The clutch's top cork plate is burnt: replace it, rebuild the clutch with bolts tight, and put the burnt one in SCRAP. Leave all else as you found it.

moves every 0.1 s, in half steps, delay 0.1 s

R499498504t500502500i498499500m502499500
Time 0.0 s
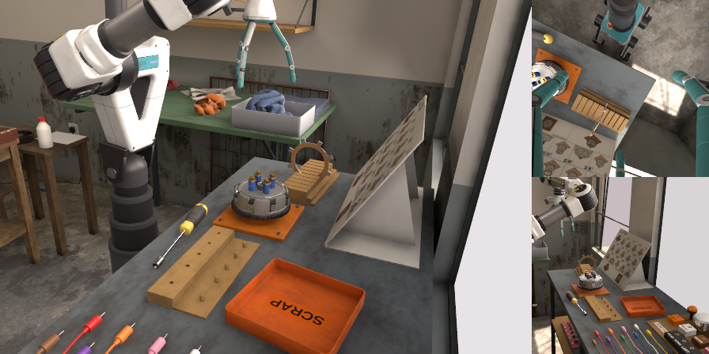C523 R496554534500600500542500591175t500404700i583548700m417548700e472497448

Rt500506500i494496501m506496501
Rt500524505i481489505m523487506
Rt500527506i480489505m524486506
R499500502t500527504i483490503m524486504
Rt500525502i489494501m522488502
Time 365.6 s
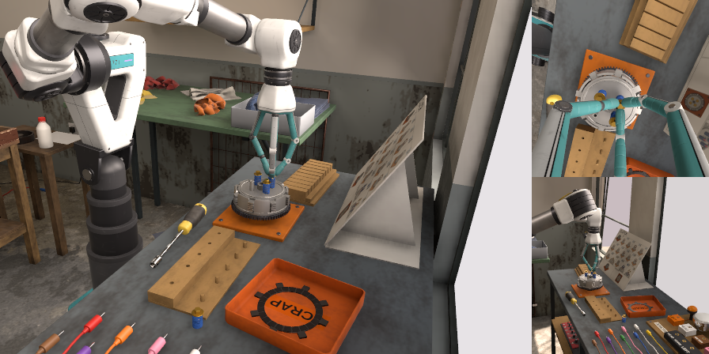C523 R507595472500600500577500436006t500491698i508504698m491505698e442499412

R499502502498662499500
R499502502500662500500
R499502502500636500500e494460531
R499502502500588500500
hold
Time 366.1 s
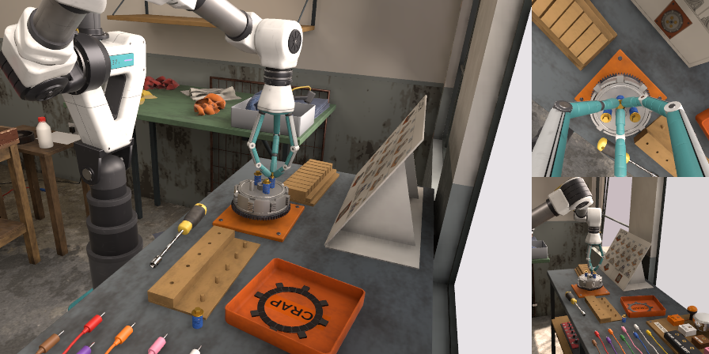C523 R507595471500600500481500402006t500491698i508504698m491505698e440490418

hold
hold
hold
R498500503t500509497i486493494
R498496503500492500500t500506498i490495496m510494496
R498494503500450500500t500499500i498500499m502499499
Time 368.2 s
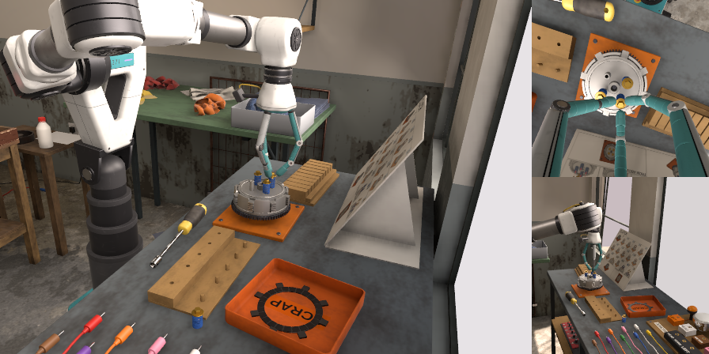C523 R507594471500600500545500589016t500486699i513507699m488508700e443510407

R499498504499338502500e505532491
R500498503500338500500
R499498502500338500500e505526494
R499500502500338500500
R499498502500338500500
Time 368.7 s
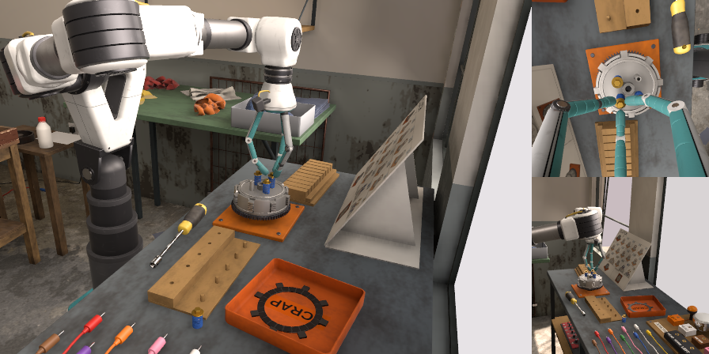C523 R507594471500600500439500579016t500486699i513507699m488508700e444517405

R499498504500338500500e502530491
R498498503500338500500
R498498503498338499500e501524493
R498504503500338500500
R500508503500346500500e502528494
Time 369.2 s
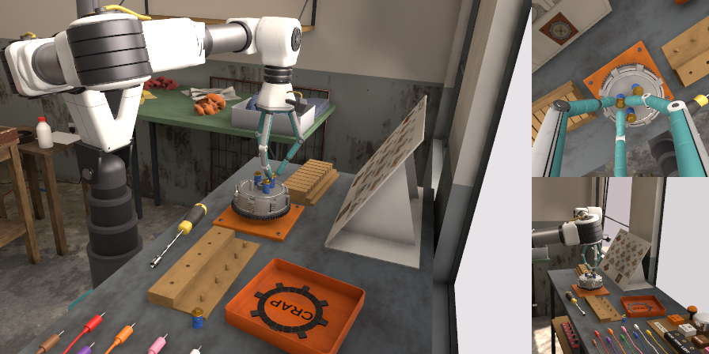C523 R507594472500600500402500479016t500486699i513507699m488508700e445523404

R500506503500388500500e501520496
R500502503500436500500
hold
hold
hold
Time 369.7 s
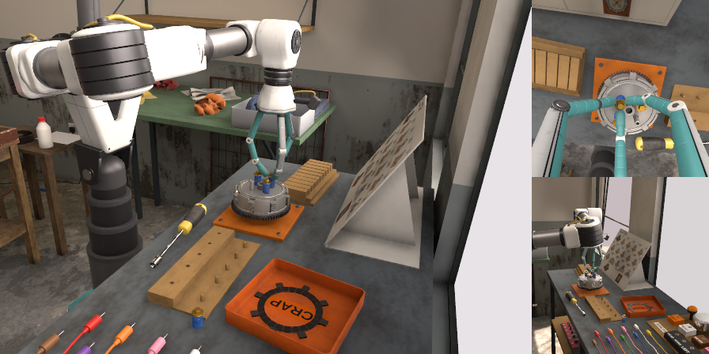C523 R507595471500600500432500427017t500486699i513507699m487508700e446526404

hold
Rt500505500i496498500m501499499
hold
Rt500501500i499500500
Rt500504498i494497498m508495498
Rt500506497i492495496m510494497
Rt500507497i491495496
R499500502500526500500m508495497
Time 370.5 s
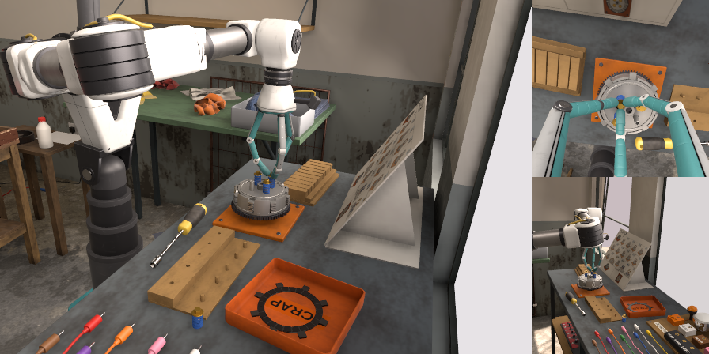C523 R507595471500600500432500427007t500490698i509505698m491505698e446526404

R499502502500574500500t500505499i492496498m508495497
R499502502498620499500t500506498i491495497m509494496e494486498
R499502502498648499500t500507498i489494496m511493496
R499502502498660499500t500508497i488494495m512493495e494478501
R499502502500662500500t500510497i487493495m514492494
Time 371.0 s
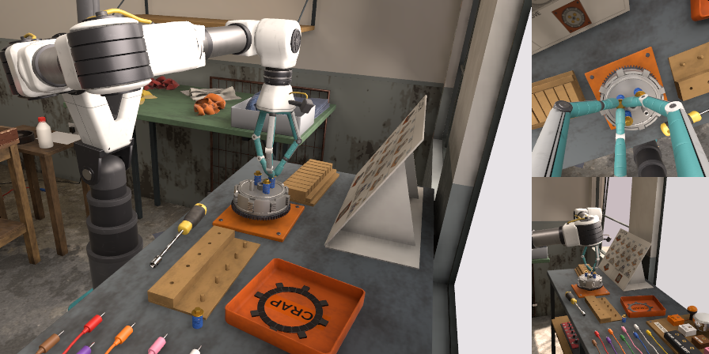C523 R507595471500600500402500480007t500491698i509505698m492505698e446524404

R499502502500664500500i486492494m515491493e493476499
R500502503500664500500
R500502503500664500500e492470504
R500502503500664500500
R499502502500664500500
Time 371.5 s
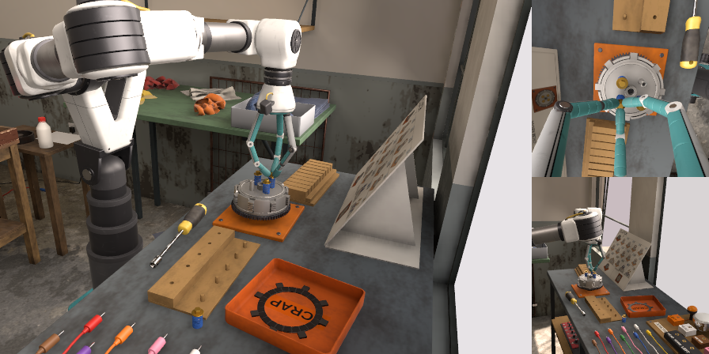C523 R507595471500600500439500580006t500491698i509505698m492505698e445519405

R498502503500664500500e495472506
R499502502498664499500
R499502504498664499500
R500502503500662500500e494470508
R500502503500662500500
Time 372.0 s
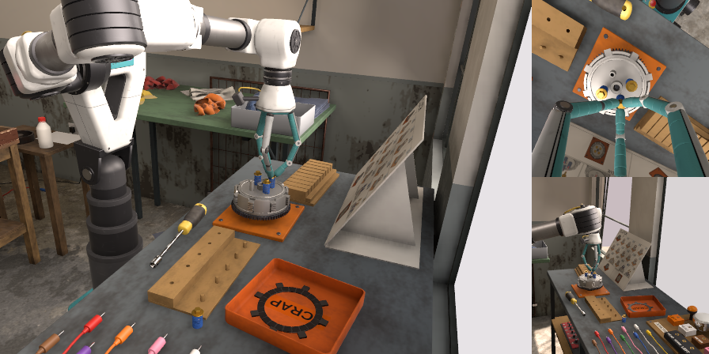C523 R507595471500600500546500589006t500491698i509505698m491505698e444513406

R499502502500662500500e491462511
R500502503500664500500
R499502502500664500500
R499502502500664500500e493464515
R500502503498662499500
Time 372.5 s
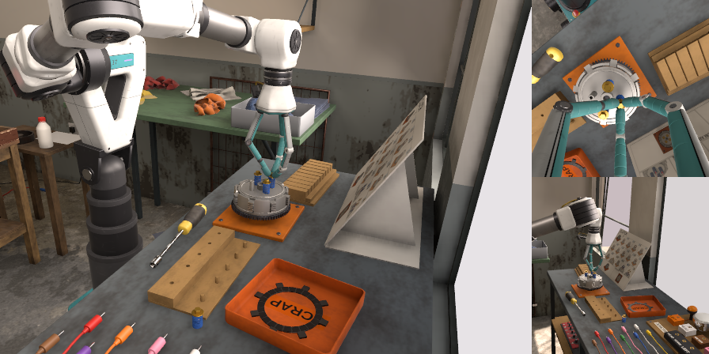C523 R507595471500600500600500498006t500491698i509505698m492505698e443506408

R500502503498662499500
R500502503498662499500e494458524
R499502502500664500500
R499502502500664500500e492452529
R499502502500664500500
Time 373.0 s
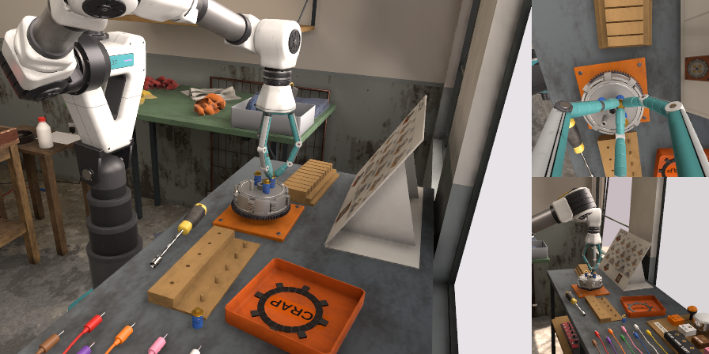C523 R507595471500600500542500409006t500491698i509505698m492505698e441498413

R499502502500636500500
R499502502500588500500
hold
hold
hold
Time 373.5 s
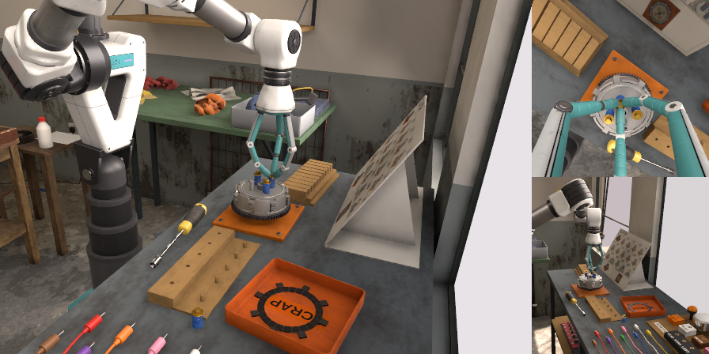C523 R507595471500600500472500404006t500491698i509505698m492505698e440491417

R499502502499502502500
hold
hold
R499500502
R499498502500492500500t500506498i490494496m510494496
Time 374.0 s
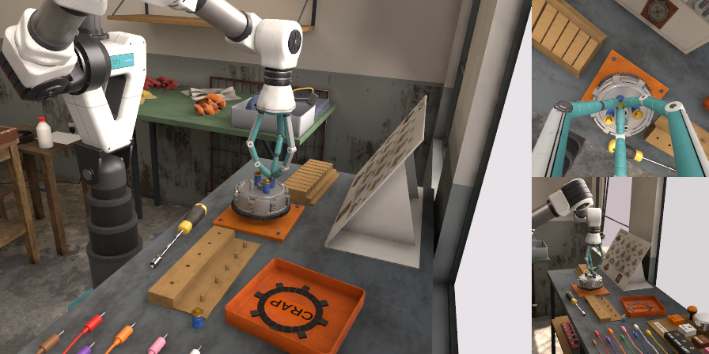C523 R507595471500600500470500405006t500491698i509505698m492505698e440491418

R499496502500450500500t500499500i498499499m502499499e499510489
R499492502500400500500t500495501i503502501m497502501
R498492503500362500500t500495502i504502502m496503501
R498494503500346500500t500496502i504502502m496503501e507548468
R500496503500340500500t500498501
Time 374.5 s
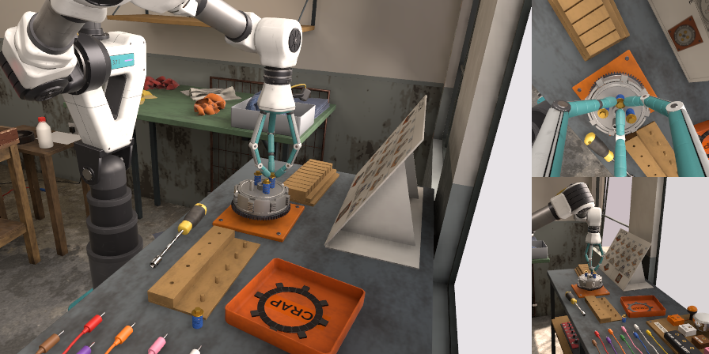C523 R507595471500600500522500402014t500486699i512507699m488507699e440494415

R500498503500338500500e508548473
R499498504500338500500t500501500
R499498502500338500500m501500500e507546478
R499498502500338500500
R500498503500338500500e506542482
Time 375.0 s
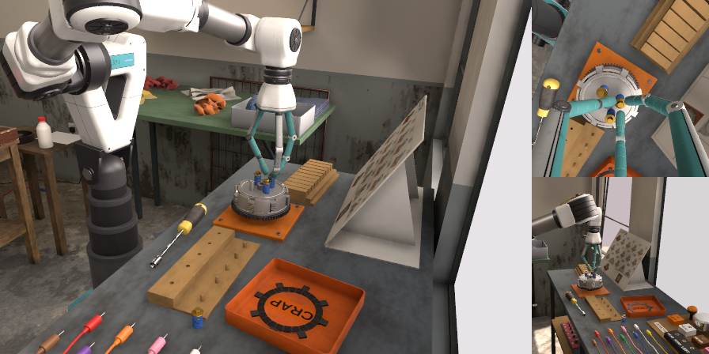C523 R507594471500600500597500476016t500486700i513507700m487508700e442503410

R499500504500338500500
R500498503500338500500e505536486
R498498503500338500500
R498498503498338499500e504534488
R499498504498338499500
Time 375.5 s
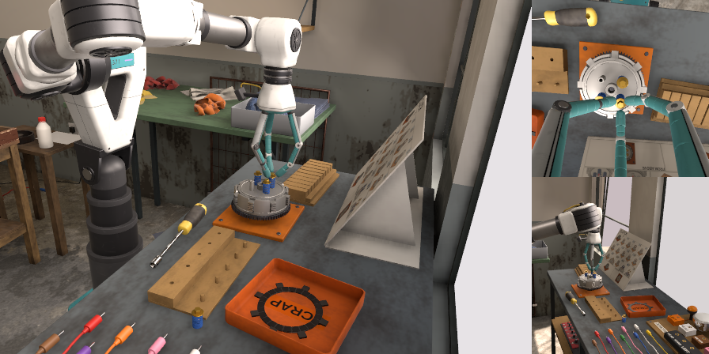C523 R507594471500600501563500577016t500486700i513507700m488508699e443511406

R500500503497338500500e508534493
R500498503499338502500
R499498502499338502500e505528494
R499498502500338500500
R498498503500338500500e502524494
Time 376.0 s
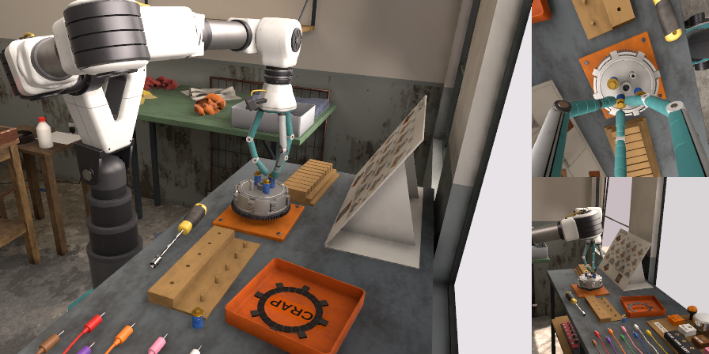C523 R507595471500600500458500591016t500486700i513507700m488508699e445518405

R498498503500338500500
R500498503500338500500
R500498503500338500500e504528495
R499500502500338500500
R499502502500338500500e502522497
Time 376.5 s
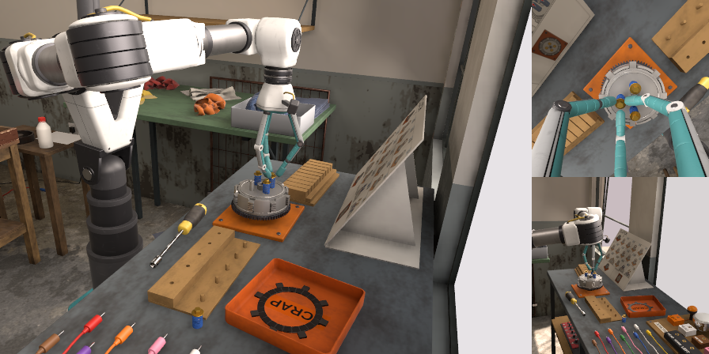C523 R507594471500600500400500502016t500486700i513507700m488508699e445523404

R498506503500346500500
R499506504500388500500
R499504504500436500500
Rt500500499
hold
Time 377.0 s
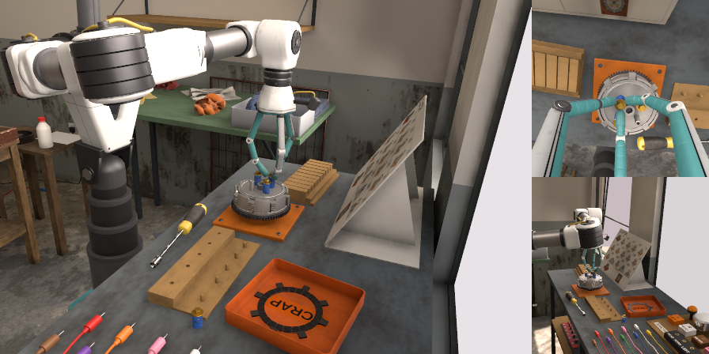C523 R507596471500600500430500428016t500486700i513507700m488508699e446527404

Ri499500499
Rm500499500
Rt500504500i495497499
R499498502i496497500
Rt500501500i499499500m502499500
Rt500504498i493496497m509495497
R499500502500526500500t500506497i492495496m510494496
R499500502500574500500t500507498i491495497e497488500
R500500503500620500500i493496498m507496498
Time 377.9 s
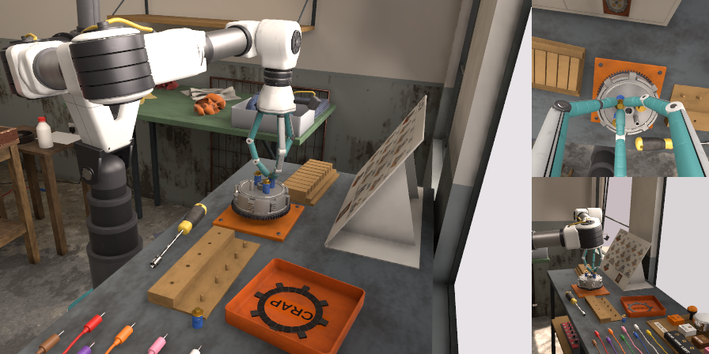C523 R507595471500600500430500429008t500489698i508505698m491505698e446527404

R500500503498648499500t500506498i492496497m509494497
R500502503498660499500t500507498i490495496m510493496e496478502
R500502503500662500500t500508498i489494496m511492496
R500502503500664500500t500508497i487493495m512491495
R500502503500664500500t500509496i486493494m514490494e494478501
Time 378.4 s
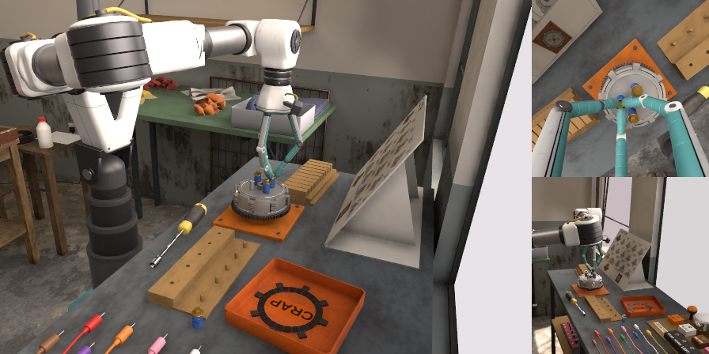C523 R507595471500600500401500514007t500491698i509504698m492507699e445523404

R500502503500664500500t500510496i485492494m514489493
R500502503500664500500e495474504
R500502503500664500500
R500502503498664499500e494470505
R500502503498662499500
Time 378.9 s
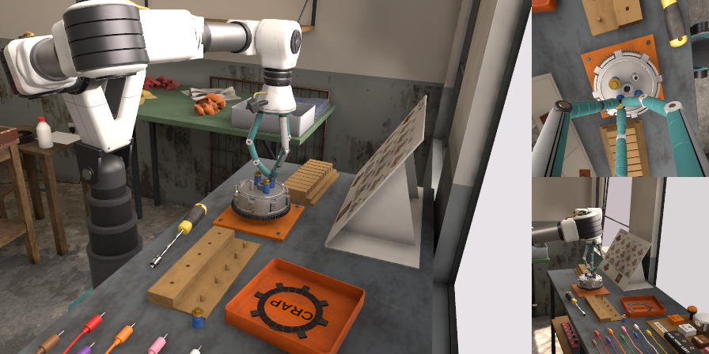C523 R507595471500600500469500595006t500491698i509504698m492507698e445518405

R500502503498662499500
R500502503500664500500e494474505
R499502502500664500500
R499502502500664500500e494466511
R499502502500664500500
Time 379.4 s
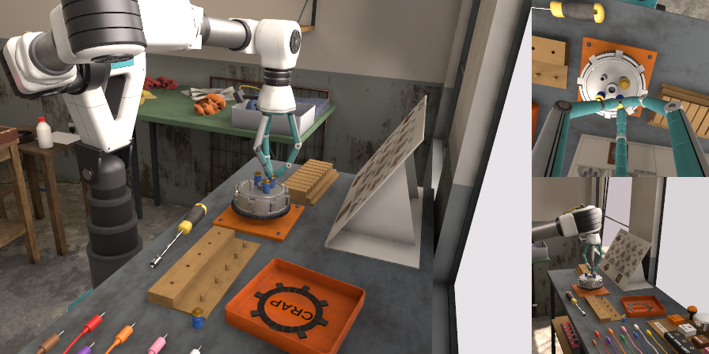C523 R507595472500600500572500569006t500491698i509504698m492506698e444512406

R499502502500664500500e495464514
R499502502500664500500
R499502502500664500500e492458517
R499502502500664500500
R499502502500664500500
